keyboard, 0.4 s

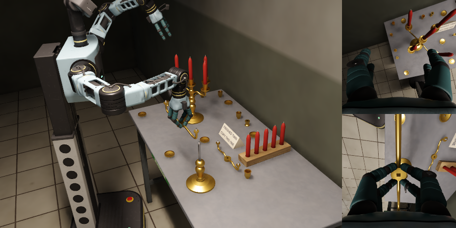R -13 794 1309, -1 100 1, 88 0 47, 5, tips 20 -11 129, 19 10 129, -19 9 129, -19 -11 130. L -69 568 1919, 44 89 14, 8 11 -99, 112, tips 19 66 131, 19 -66 131, -19 -66 131, -19 66 131. Base. Camera 1828, -3 50 87, 100 7 0

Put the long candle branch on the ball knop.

R> d49 f8 s57 x5 thumb -1 -1 2 index 1 0 1 middle 1 0 0 ring 1 0 0
